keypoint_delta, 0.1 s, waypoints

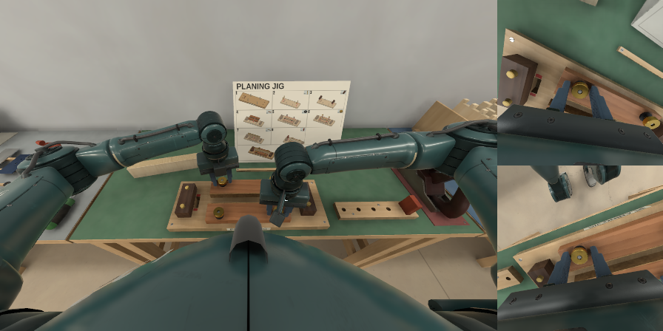R 84 443 214, 0 100 0, -99 0 11, 38. L -87 443 323, 0 100 0, 96 0 26, 38. Base. Head 0 49. Camera 510, 0 75 66, 100 0 0

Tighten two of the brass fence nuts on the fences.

R500500500464500506536500494 L500500500464501493535501508 B500500500 E502499
